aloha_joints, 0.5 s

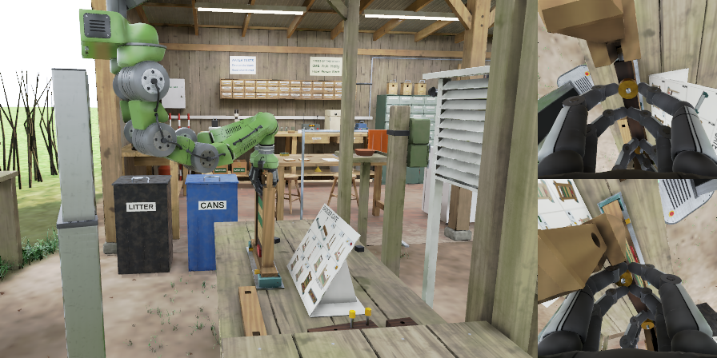R joints -20 9 46 60 126 146 -2, 538 -15 1029, 2 9 -100, -82 57 3, 0, tips 19 -7 148, 18 9 147, -18 10 147, -18 -6 146. L joints -12 8 58 43 127 139 -68, 566 92 1026, 1 0 -100, 89 -46 1, 24, tips 21 20 146, 18 -19 146, -18 -7 142, -18 7 142. Torso joints 832. Base. Camera -75 -1495 1364, 38 91 -18, 92 -39 1
[-0.214, 0.145, 1.006, 0.745, 2.222, 2.418, -1.181, 0.19, 0.021, 0.020, 0.146, 0.018, -0.019, 0.146, -0.018, -0.007, 0.142, -0.018, 0.007, 0.142, -0.344, 0.162, 0.799, 1.044, 2.197, 2.549, -0.034, 0.00, 0.019, -0.007, 0.148, 0.018, 0.009, 0.147, -0.018, 0.010, 0.147, -0.018, -0.006, 0.146, 0.832, 0.000, 0.000, 0.000]

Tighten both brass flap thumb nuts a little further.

[-0.215, 0.146, 1.005, 0.744, 2.222, 2.415, -1.185, 0.29, 0.018, 0.027, 0.146, 0.018, -0.025, 0.146, -0.018, -0.022, 0.145, -0.018, 0.023, 0.145, -0.343, 0.163, 0.799, 1.043, 2.197, 2.549, -0.035, 0.29, 0.018, -0.030, 0.146, 0.018, 0.027, 0.147, -0.018, 0.027, 0.147, -0.018, -0.031, 0.146, 0.832, 0.000, 0.000, 0.000]
